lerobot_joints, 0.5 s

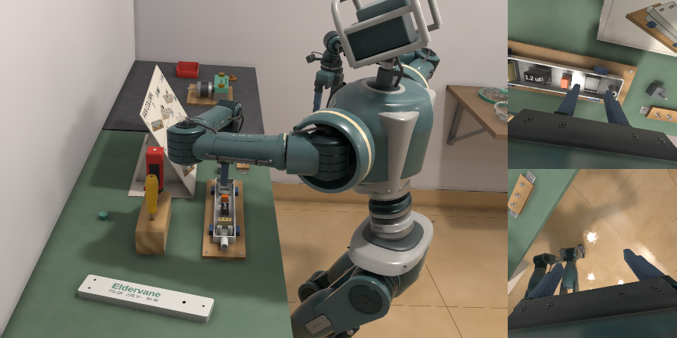R joints 136 88 -123 127 -82 99 -141, 321 -368 205, 1 0 -100, 0 -100 0, 110. L joints 85 24 -96 101 -96 83 -70, 422 53 75, -1 0 -100, 55 -84 0, 45. Torso joints 375. Base. Camera -324 1182 862, 44 -76 -49, -84 -53 8
{"right_j1.pos": 135.6, "right_j2.pos": 88.1, "right_j3.pos": -122.9, "right_j4.pos": 126.6, "right_j5.pos": -81.5, "right_j6.pos": 98.9, "right_j7.pos": -141.2, "right_grip.pos": 100, "left_j1.pos": 84.7, "left_j2.pos": 24.3, "left_j3.pos": -95.7, "left_j4.pos": 101.1, "left_j5.pos": -95.9, "left_j6.pos": 83.4, "left_j7.pos": -69.6, "left_grip.pos": 41, "t1.pos": 374.6, "forward.pos": 0.0, "left.pos": 0.0, "turn_left.pos": 0.0}

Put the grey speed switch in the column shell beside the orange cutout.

{"right_j1.pos": 135.6, "right_j2.pos": 88.1, "right_j3.pos": -122.9, "right_j4.pos": 126.6, "right_j5.pos": -81.5, "right_j6.pos": 98.9, "right_j7.pos": -141.2, "right_grip.pos": 100, "left_j1.pos": 84.2, "left_j2.pos": 1.9, "left_j3.pos": -93.9, "left_j4.pos": 67.8, "left_j5.pos": -93.9, "left_j6.pos": 83.7, "left_j7.pos": -84.9, "left_grip.pos": 41, "t1.pos": 374.6, "forward.pos": -0.1, "left.pos": 0.0, "turn_left.pos": 0.0}
